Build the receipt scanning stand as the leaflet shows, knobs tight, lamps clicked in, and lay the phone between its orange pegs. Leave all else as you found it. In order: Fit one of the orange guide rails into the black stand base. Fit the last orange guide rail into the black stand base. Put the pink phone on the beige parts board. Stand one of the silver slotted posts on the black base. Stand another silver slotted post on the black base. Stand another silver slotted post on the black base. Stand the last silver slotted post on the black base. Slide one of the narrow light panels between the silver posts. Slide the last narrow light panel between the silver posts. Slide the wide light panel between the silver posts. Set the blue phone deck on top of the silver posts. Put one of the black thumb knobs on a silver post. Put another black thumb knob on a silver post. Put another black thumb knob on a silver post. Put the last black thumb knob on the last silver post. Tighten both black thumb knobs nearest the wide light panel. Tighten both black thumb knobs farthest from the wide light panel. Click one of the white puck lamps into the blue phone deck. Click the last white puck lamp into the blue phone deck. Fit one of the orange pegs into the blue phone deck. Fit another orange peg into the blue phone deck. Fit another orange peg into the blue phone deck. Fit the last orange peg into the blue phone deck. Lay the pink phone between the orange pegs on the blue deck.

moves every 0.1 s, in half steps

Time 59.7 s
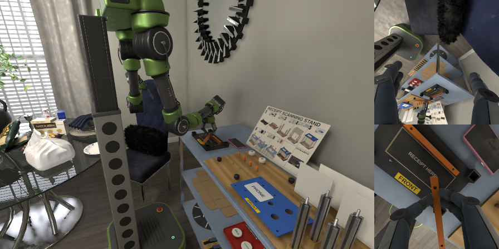C521 R537627536512599510592492462008t500487644i512511646m488512646e486581462 L415587635527594481557500582126t500575645i512426647m488426647e410583563

R453498620508418494500
R457500627511422491500
R460506624510424493500
R462524596503434497500
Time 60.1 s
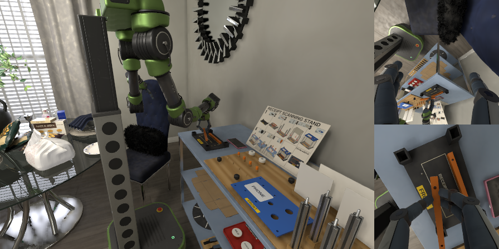C521 R530627555510598519599489504008t500487644i512511646m488512646e491576476 L415587635527594481557500582126t500575645i512426647m488426647e410583563

R465542558496446502500
R471548519490464505500
R479544494489478506500
R485534486
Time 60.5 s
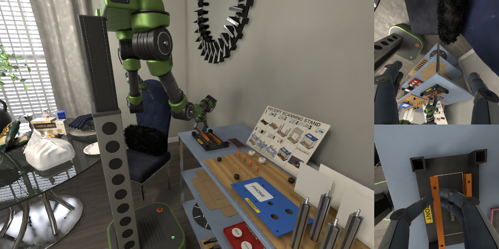C521 R525634562504598517596491528008t500487644i512511646m488512646e493571485 L415587635527594481557500582126t500575645i512426647m488426647e410583563

R493524488
R496516493
R500510497
R500506497
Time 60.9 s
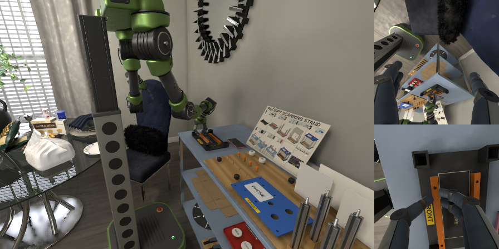C521 R524637561502599515595493530008t500487644i512511646m488512646e494570485 L415587635527594481557500582126t500575645i512426647m488426647e410583563

hold
R500500497
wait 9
R500496497
hold
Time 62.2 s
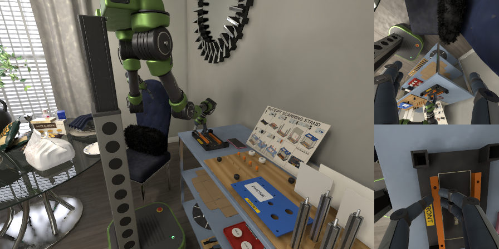C521 R524638561503599515595493530008t500487644i512511646m488512646e494570485 L415587635527594481557500582126t500575645i512426647m488426647e410583563

hold
hold
R500504497500500497500
R501508496500502494500
R500510497
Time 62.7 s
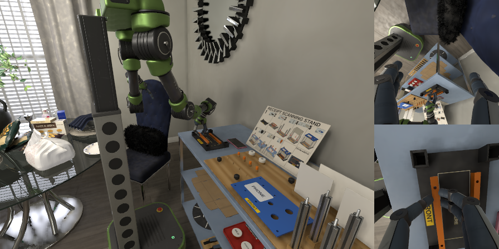C521 R525638561504599515595492530008t500487644i512511646m488512646e494571485 L415587635527594481557500582126t500575645i512426647m488426647e410583563

R498510496
R498508496
R498508496
R500508497
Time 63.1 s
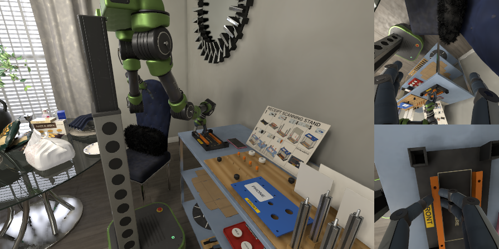C521 R525640561505599515595491529008t500487644i512511646m488512646e493571485 L415587635527594481557500582126t500575645i512426647m488426647e410583563

R500510497
R500510497t500521490i500479489m500479489
R500510497
R499508499
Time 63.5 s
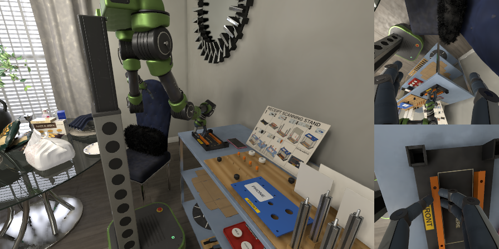C521 R525642561505599515595491529008t500486644i512511646m488511646e493571485 L415587635527594481557500582126t500575645i512426647m488426647e410583563

R499506499
hold
hold
hold
Rt500517493i500484493m500484493
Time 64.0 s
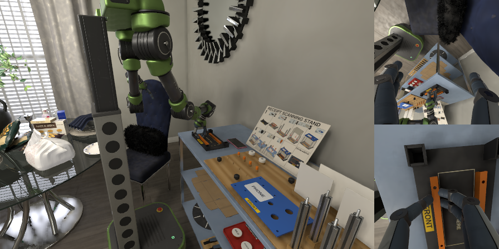C521 R525643561505599515595491529008t500486644i512511646m488511646e493570485 L415587635527594481557500582126t500575645i512426647m488426647e410583563

Rt500506498i500494498m500494498
Rt500499500i500501500m500501500
Rt500498500i500502500m500502500
Rt500497500i500503500m500503500
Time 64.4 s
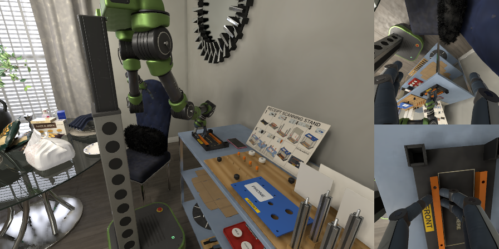C521 R525643561505599515595491529012t500484645i512513647m488513647e493570485 L415587635527594481557500582126t500575645i512426647m488426647e410583563

Rt500496500i500504500m500504500
Rt500493500i500507500m500507500
Rt500492501
Rt500492501
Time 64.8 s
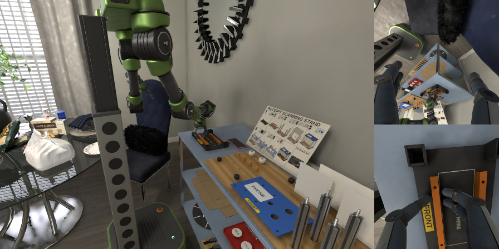C521 R525642561505599515595491529024t500478645i512520647m488520647e493570485 L415587635527594481557500582126t500575645i512426647m488426647e410583563

Rt500493501
hold
Rt500495501
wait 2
R503470500503502497500t500486500i500510500m500510500
R511438505504502496500t500475500i500519500m500519500
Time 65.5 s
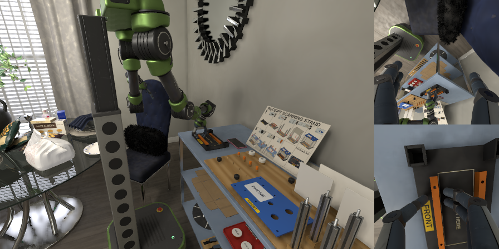C521 R525642561505599515595491529035t500471645i512523647m488523647e493571485 L415587635527594481557500582126t500575645i512426647m488426647e410583563

R543418516512496490500t500472499i500525500m500525500
R577418520518488487500t500482500i500523500m500523500
R611442513518474484500t500493500
R634468500512460481500
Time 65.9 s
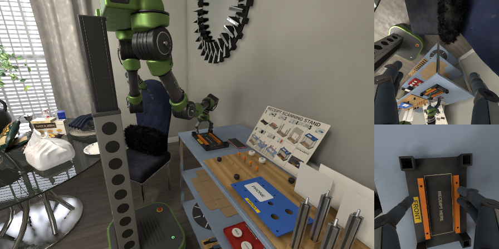C521 R534630564510597523593483532087t500445645i512550647m488550647e496569486 L415587635527594481557500582126t500575645i512426647m488426647e410583563

R644488478502448483500
R644498460495438485500
R627498444487430491500i500501500
R604498436481422496500
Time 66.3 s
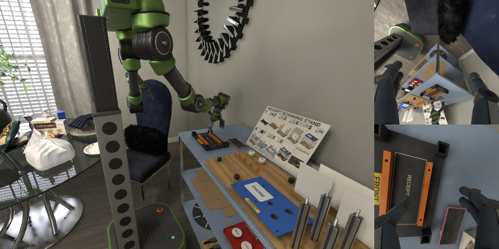C521 R554629561511596526580476554090t500445645i512552647m488552647e508560491 L415587635527594481557500582126t500575645i512426647m488426647e410583563

R570494437476418502500
R542492443475416506500
R518490451476414508500
R508490456478414506500
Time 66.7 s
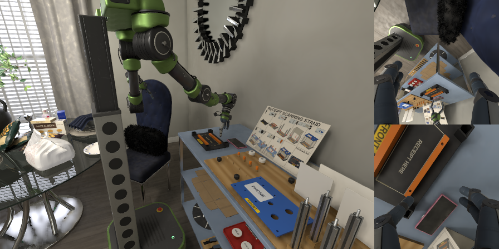C521 R566629551499599517545486588090t500445645i512552647m488552647e517550496 L415587635527594481557500582126t500575645i512426647m488426647e410583563

R510490466483414503500
R518494475489412500500
R525496482491412497500
R526496486496410496500
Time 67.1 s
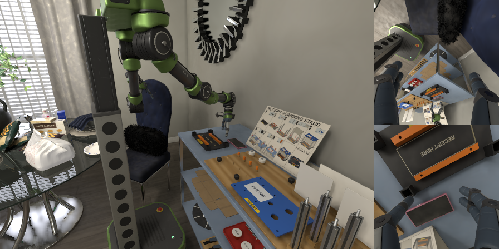C521 R568628547492599507501493600090t500445645i512552647m488552647e517547498 L415587635527594481557500582126t500575645i512426647m488426647e410583563

R528498488497410494500
R528498488498410496500
R528498485498410496500
R529498486500412494500
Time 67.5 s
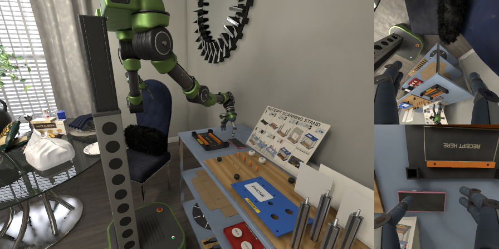C521 R572628546492600502454494589090t500445645i512552647m488552647e513552496 L415587635527594481557500582126t500575645i512426647m488426647e410583563

R529498486500412494500
R529498486501412493500
R529498486501410493500
R531498485503410494500
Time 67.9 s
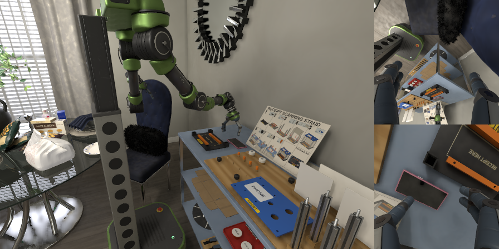C521 R577628544494600499419496558090t500445645i512552647m488552647e509560490 L415587635527594481557500582126t500575645i512426647m488426647e410583563

R529500486503410494500
R529502486504412496500
R529506486504412496500
R528510485504414496500
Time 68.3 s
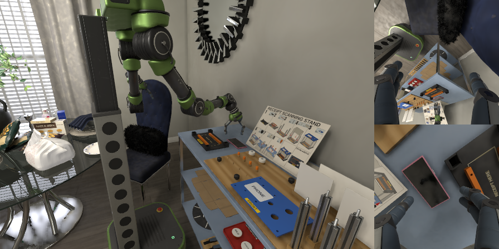C521 R582628542497600498401497514090t500445645i512552647m488552647e506566483 L415587635527594481557500582126t500575645i512426647m488426647e410583563

R526522486504422496500
R524532489504436496500
R517542491504456498500
R511544494
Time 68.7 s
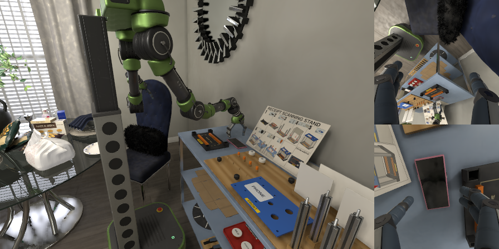C521 R586633541499600499403498477090t500445645i512552647m488552647e506568479 L415587635527594481557500582126t500575645i512426647m488426647e410583563

R504538496
R500530497
R500518497
R498512496
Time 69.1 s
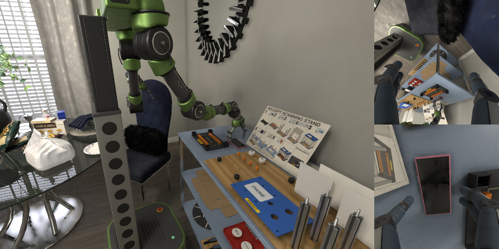C521 R586638541498600499404498473090t500445645i512552647m488552647e507568479 L415587635527594481557500582126t500575645i512426647m488426647e410583563

hold
hold
hold
hold
hold
